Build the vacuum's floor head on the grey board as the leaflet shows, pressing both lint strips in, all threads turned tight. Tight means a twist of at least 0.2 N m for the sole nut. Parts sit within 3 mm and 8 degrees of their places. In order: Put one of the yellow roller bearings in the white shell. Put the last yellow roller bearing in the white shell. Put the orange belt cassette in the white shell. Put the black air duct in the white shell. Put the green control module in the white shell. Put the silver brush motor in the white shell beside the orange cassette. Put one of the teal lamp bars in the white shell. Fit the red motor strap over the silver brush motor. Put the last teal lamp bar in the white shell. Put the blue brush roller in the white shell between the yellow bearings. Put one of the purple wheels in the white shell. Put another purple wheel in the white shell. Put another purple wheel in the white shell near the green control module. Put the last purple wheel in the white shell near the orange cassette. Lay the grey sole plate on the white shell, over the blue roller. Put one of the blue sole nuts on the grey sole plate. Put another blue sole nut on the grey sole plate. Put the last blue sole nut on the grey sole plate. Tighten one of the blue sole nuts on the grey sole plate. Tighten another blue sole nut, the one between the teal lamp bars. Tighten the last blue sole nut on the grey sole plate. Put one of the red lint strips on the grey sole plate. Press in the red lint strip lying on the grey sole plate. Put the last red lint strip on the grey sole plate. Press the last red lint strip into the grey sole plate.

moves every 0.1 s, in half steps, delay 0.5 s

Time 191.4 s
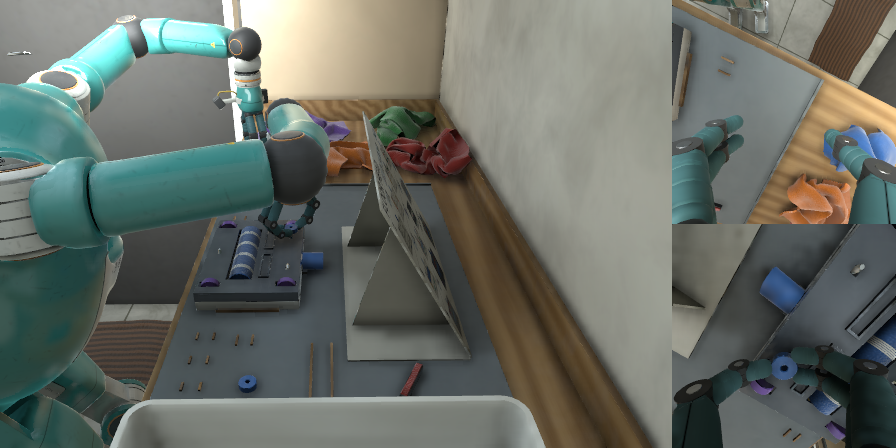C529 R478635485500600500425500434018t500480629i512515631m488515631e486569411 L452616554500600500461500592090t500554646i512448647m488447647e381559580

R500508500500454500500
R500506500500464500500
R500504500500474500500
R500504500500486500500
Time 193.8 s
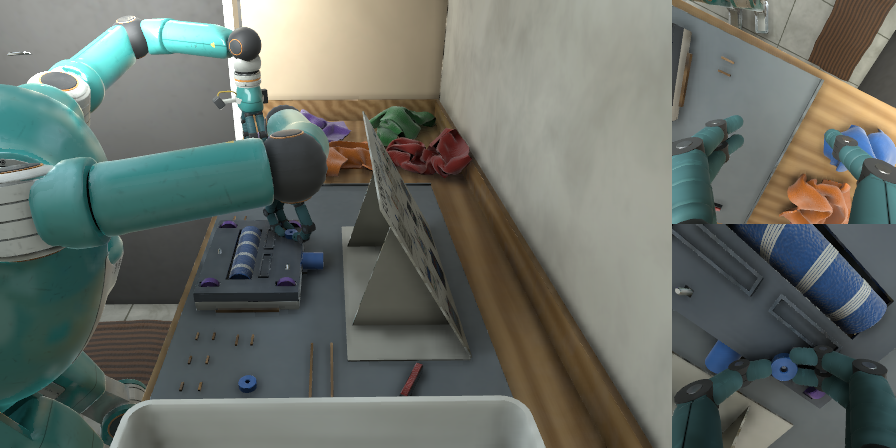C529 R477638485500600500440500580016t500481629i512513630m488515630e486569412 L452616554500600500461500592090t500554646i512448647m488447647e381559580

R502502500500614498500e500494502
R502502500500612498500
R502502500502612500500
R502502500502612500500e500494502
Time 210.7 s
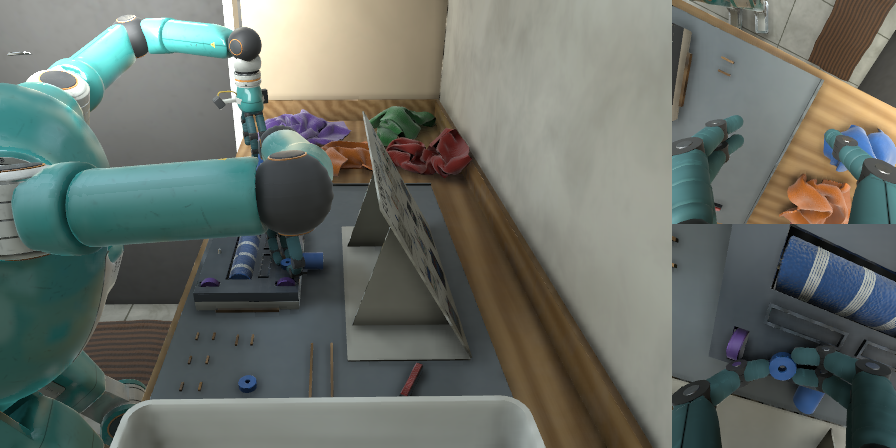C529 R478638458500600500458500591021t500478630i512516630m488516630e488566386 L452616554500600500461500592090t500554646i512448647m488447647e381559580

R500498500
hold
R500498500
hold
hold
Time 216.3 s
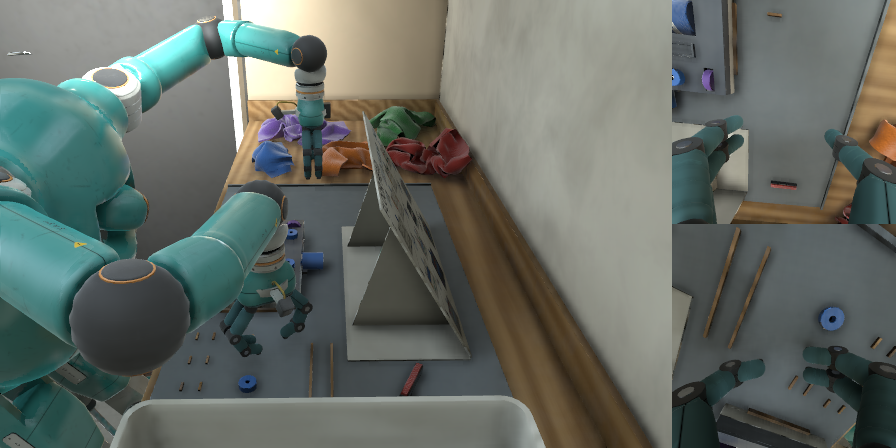C529 R476641409500600500415500448036t500473629i512526631m488526631e459571337 L488616530500600500492500600090t500554646i512448647m488447647e428559577

hold
R498482498
R496464491
R485466466
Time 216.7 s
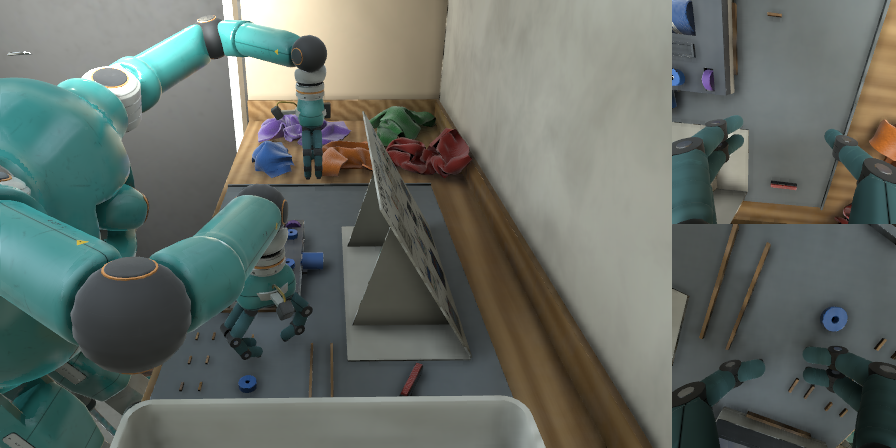C529 R476642409500600500415500448036t500473629i512526631m488526631e459571338 L488616530500600500492500600090t500554646i512448647m488447647e428559577

R476478442
R471496436
R475510445
R485520466
R495524487
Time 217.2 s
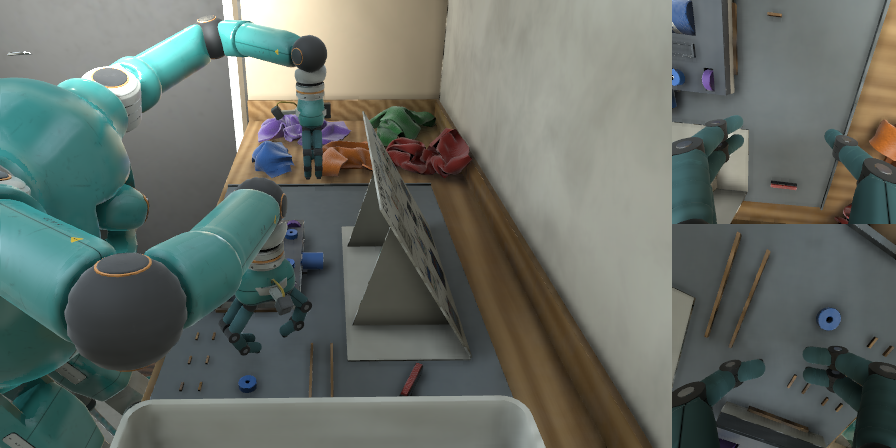C529 R475638408500600500415500448036t500473629i512526631m488526631e458568337 L488616530500600500492500600090t500554646i512448647m488447647e428559577

R498522498
R500516500
R500510500
R500506500
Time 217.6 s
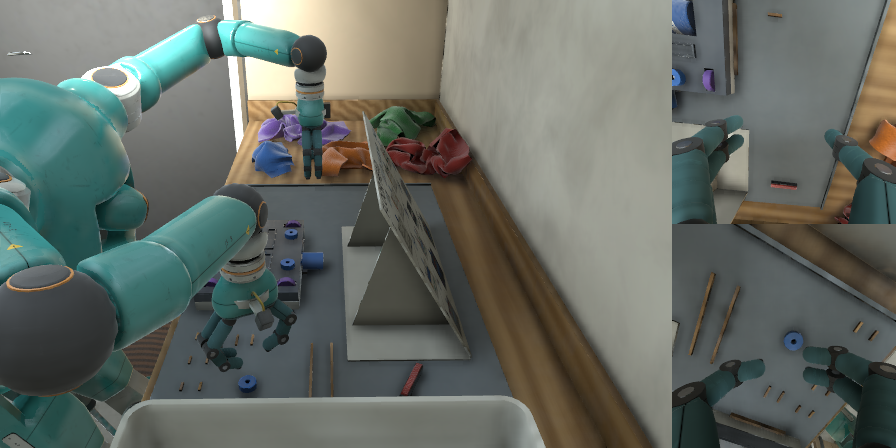C529 R470636396500600500415500448036t500473629i512526631m488526631e447565326 L487616530501600500492500600090t500554646i512448647m488447647e428559577

hold
R500502500
hold
hold
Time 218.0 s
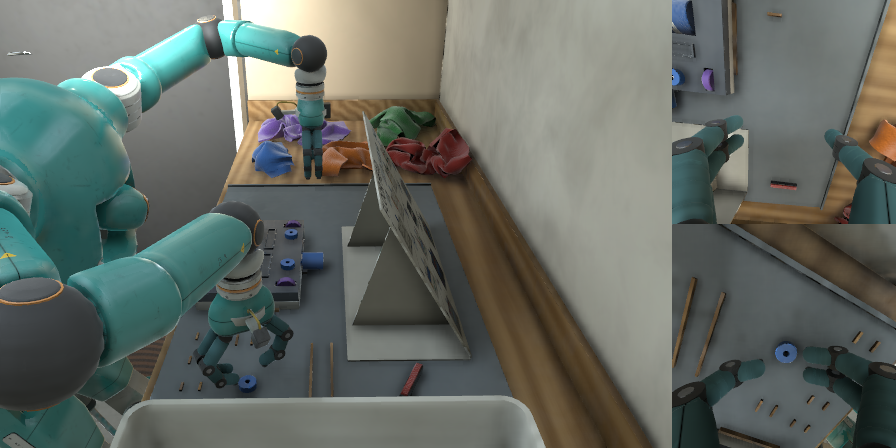C529 R469641394500600500415500448036t500473629i512526631m488526631e446567325 L488616530500600500492500600090t500554646i512448647m488447647e428559577

hold
R500512500
R498524500
R498526500
R500520500
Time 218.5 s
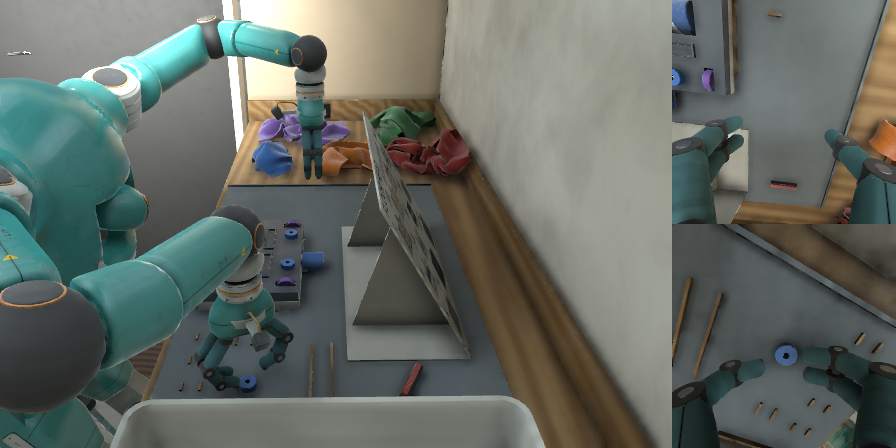C529 R469642394500600500415500448036t500473629i512526631m488526631e446568325 L488616530500600500492500600090t500554646i512448647m488447647e428559577

R500516500
R500512500
hold
R500504500
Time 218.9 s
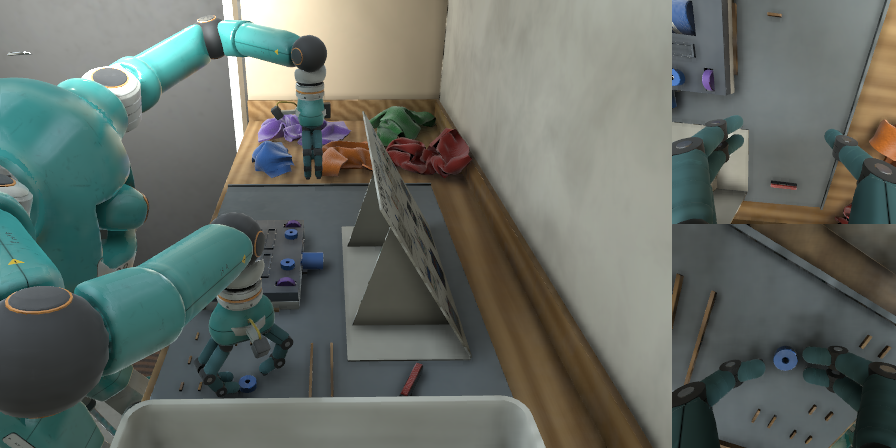C529 R469645394500600500415500448036t500473629i512526631m488526631e446569325 L488616530500600500492500600090t500554646i512448647m488447647e428559577

hold
hold
Rt500510500i500492500m500492500
Rt500514500i500488500m500488500
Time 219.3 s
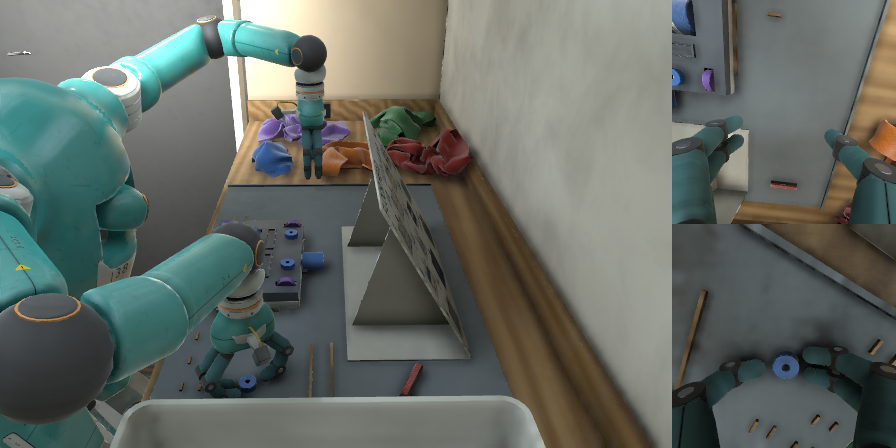C529 R469648394500600500415500448036t500473629i512526630m488526630e447571325 L487616530501600500492500600090t500554646i512448647m488447647e428559577

hold
Rt500508500i500490500m500490500
Rt500494500i500500499m500501500
Rt500496498i500499498m500499498
Rt500499497i500498498m500498498
Rt500502498m500499499
Rt500504499i500496500m500497500
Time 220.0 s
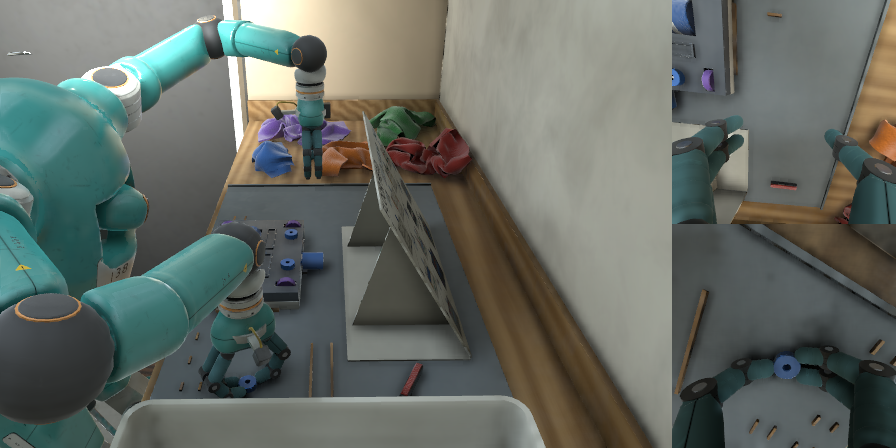C529 R470648394500600500415500448017t500483629i512518630m488518630e447571325 L487616530500600500492500600090t500554646i512448647m488447647e428559577

hold
Rm500497500
Ri500496499m500496499
Rt500503500
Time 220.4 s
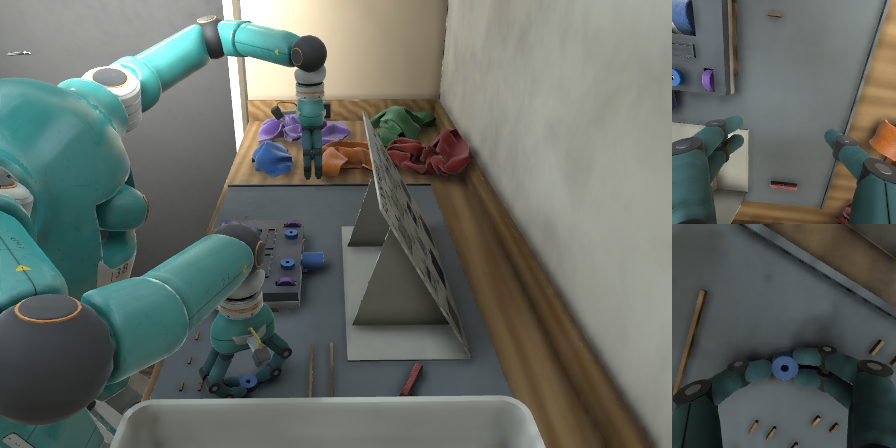C529 R469648394500600500415500448019t500480628i512516629m488517629e447571325 L488616530500600500492500600090t500554646i512448647m488447647e428559577

R502490500500502500500
R502468500500504500500t500504499i500496499
R497440512500514500500i500495499m500496499e501466504
R491416533500528500500
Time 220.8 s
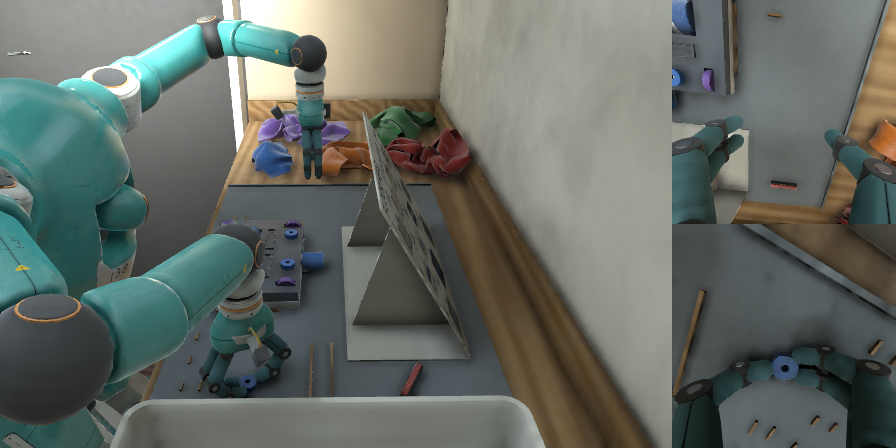C529 R469648394500600500415500448017t500482628i512516630m488516630e447571325 L487616530501600500492500600090t500554646i512448647m488447647e428559577

R483416560500544500500
R475436587500556500500
R469460606500562500500e580488587
R467480616500566500500e584492604
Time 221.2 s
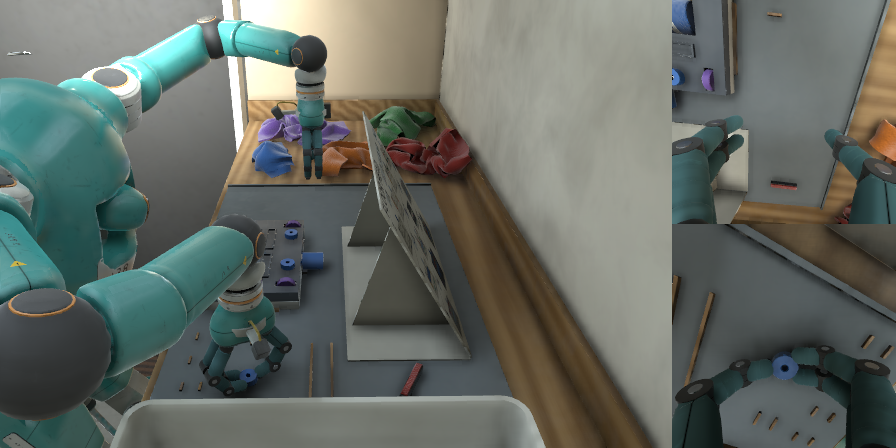C529 R469643394500600500413500451016t500482629i512515630m488515630e446570325 L488616530500600500492500600090t500554646i512448647m488447647e428559577

R467492616500568500500e577496617
R466498618500568500500e567496625
R466500618502568500500e552492630
R466502618502568500500
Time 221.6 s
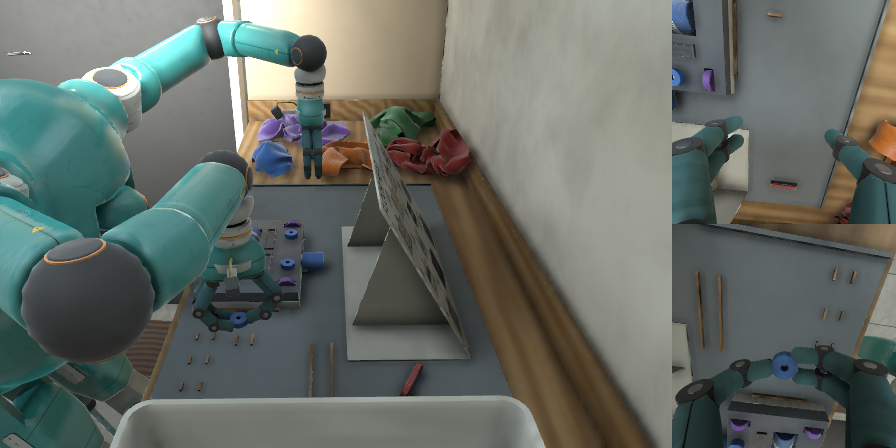C529 R464627409500600500401500484016t500482629i512515631m488515630e454563333 L487616530500600500492500600090t500554646i512448647m488447647e428559577

R465502615502568500500
R466506611502566498500
R471510598502558498500
R476514581502548500500
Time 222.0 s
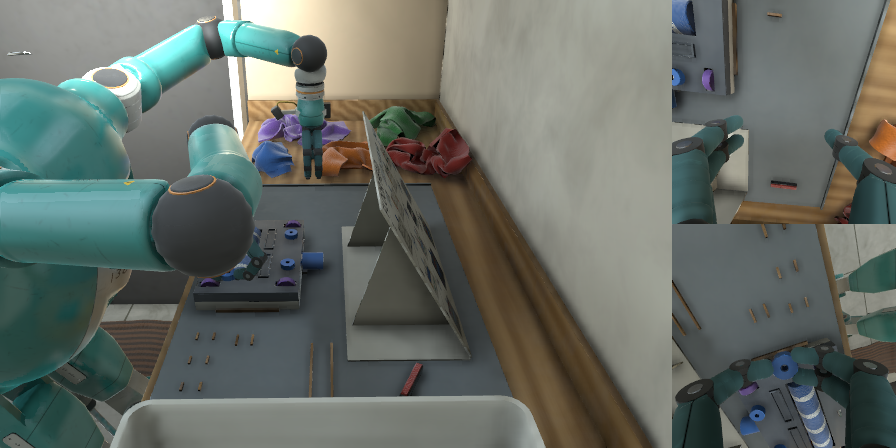C529 R456625435500600499406501533016t500482629i512515631m488515630e470561359 L488616530500600500492500600090t500554646i512448647m488447647e428559577

R483520558502536500500e494504564
R491528533502520498500
R497528514500510498500
R499520504t500504499i500495497
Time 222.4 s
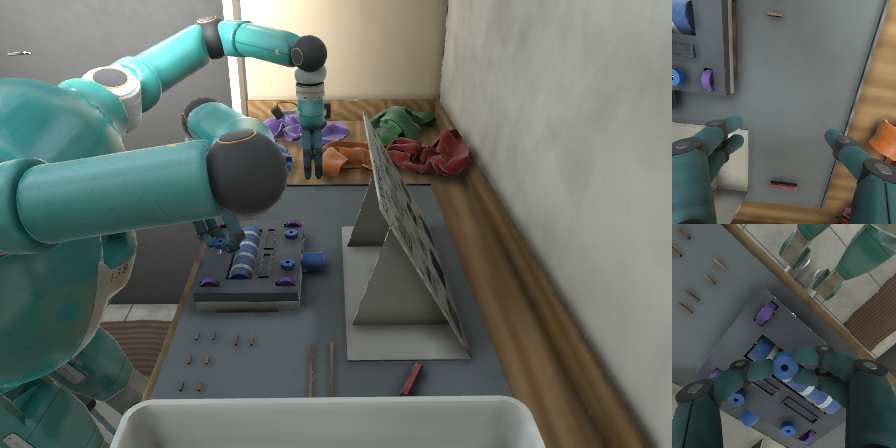C529 R448627460500600500433500574016t500482629i512515631m488515630e476561388 L488616530500600500492500600090t500554646i512448647m488447647e428559577

R500512500502500500500
R500508500
hold
R500502500
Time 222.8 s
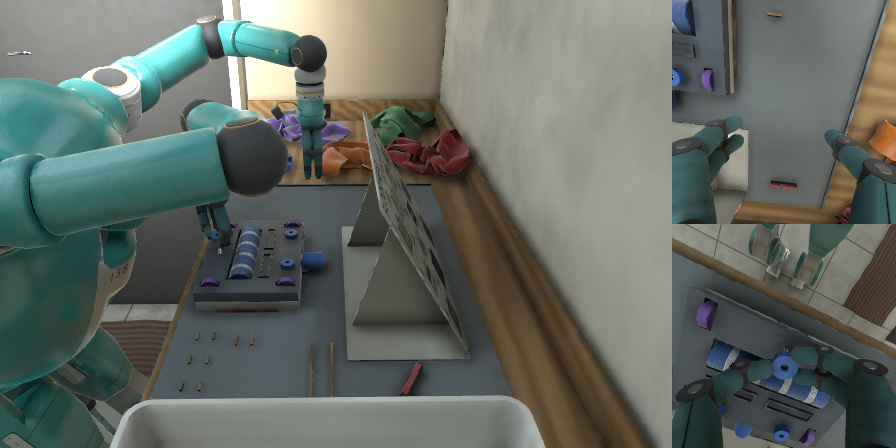C529 R445632470500600500452500588016t500482629i512515631m488515630e475562403 L488616530500600500492500600090t500554646i512448647m488447647e428559577

hold
hold
hold
hold
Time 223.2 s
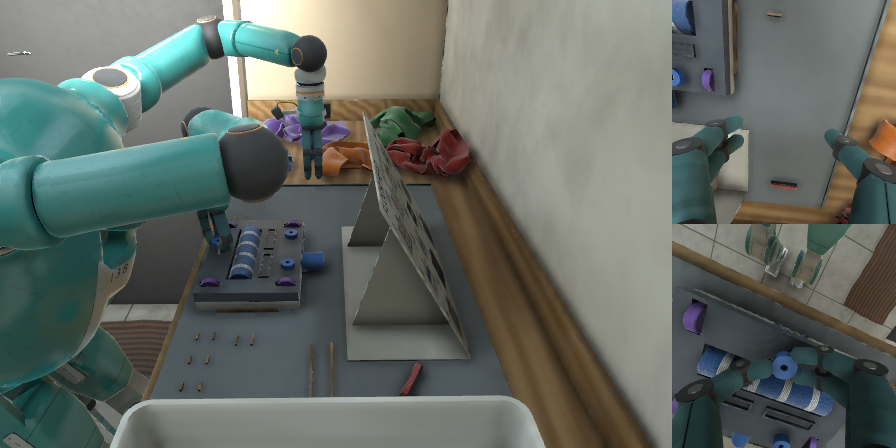C529 R445634471500600500453500588016t500482629i512515631m488515630e475564403 L488616530500600500492500600090t500554646i512448647m488447647e428559577

R500504500500494500500
R500508502500488500500
R500508502500482500500
R500508500500474500500
R498508500500466500500
R498508500500458500500
R500508500498452500500
